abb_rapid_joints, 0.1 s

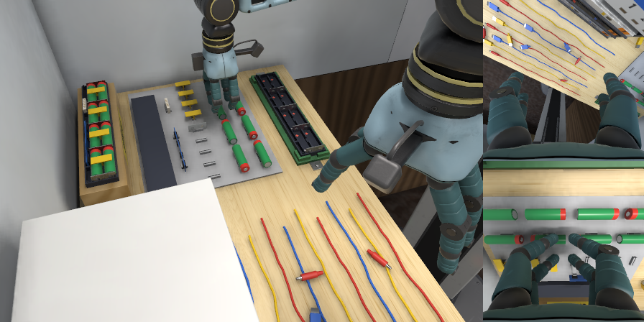R joints -24 28 31 94 35 -86 -85, 263 -519 56, -1 0 -100, 49 87 0, 13, tips 19 -15 131, 19 15 131, -19 15 131, -19 -15 131. L joints 79 -2 -87 71 -101 89 -17, 458 -84 268, 0 0 -100, 0 -100 0, 112, tips 19 66 131, 19 -66 131, -19 -66 131, -19 66 131. Torso joints 862. Base. Camera 716 -43 561, -51 -46 -73, -68 73 0
T_ROB_R: MoveAbsJ [-24.3,27.7,30.8,94.1,35.3,-85.7,-85.2], vmax, fine, tool0;
T_ROB_R: g_MoveTo 13.4;
T_ROB_R: Set_thumb [18.6,-14.7,130.7];
T_ROB_R: Set_index [18.6,14.9,130.5];
T_ROB_R: Set_middle [-18.6,14.8,131.0];
T_ROB_R: Set_ring [-18.6,-14.6,130.9];
T_ROB_L: MoveAbsJ [79.0,-1.7,-87.5,71.1,-101.4,89.1,-17.3], vmax, fine, tool0;
T_ROB_L: g_MoveTo 111.7;
T_ROB_L: Set_thumb [18.6,66.1,131.0];
T_ROB_L: Set_index [18.6,-66.1,131.0];
T_ROB_L: Set_middle [-18.6,-66.1,131.0];
T_ROB_L: Set_ring [-18.6,66.2,131.0];
Set_torso [861.9];
Set_base [0.0,0.0,0.0];

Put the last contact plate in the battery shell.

T_ROB_R: MoveAbsJ [-13.3,31.4,24.9,83.9,33.9,-85.1,-84.8], vmax, fine, tool0;
T_ROB_R: Set_thumb [18.6,-14.0,130.6];
T_ROB_R: Set_index [18.6,15.0,130.5];
T_ROB_R: Set_middle [-18.6,14.9,131.0];
T_ROB_R: Set_ring [-18.6,-13.9,130.8];
T_ROB_L: MoveAbsJ [79.1,-1.7,-87.4,71.3,-101.3,89.2,-17.2], vmax, fine, tool0;
